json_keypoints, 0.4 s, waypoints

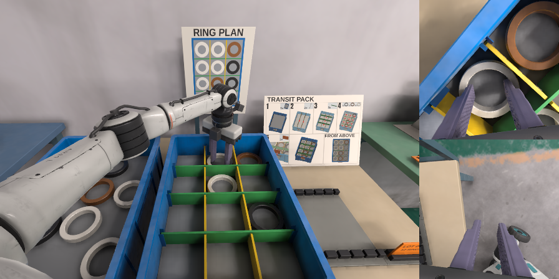R 370 -430 954, 0 0 -100, -96 -29 0, 28. L 628 250 817, 0 1 -100, -18 -98 -1, 50. Base. Camera 148 41 1291, 72 38 -58, 47 -89 0
{"right": {"points": [369.7, -429.8, 1074.3, 393.2, -423.1, 954.4, 347.2, -437.0, 954.2]}, "left": {"points": [628.7, 249.3, 936.6, 622.1, 215.6, 816.4, 634.7, 284.3, 816.8]}, "base": [0.0, 0.0, 0.000]}

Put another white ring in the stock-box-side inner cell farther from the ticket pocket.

{"right": {"points": [369.7, -429.7, 1074.4, 393.2, -423.1, 954.5, 347.2, -436.9, 954.3]}, "left": {"points": [628.6, 249.3, 936.7, 624.2, 226.3, 816.5, 632.8, 273.6, 816.8]}}
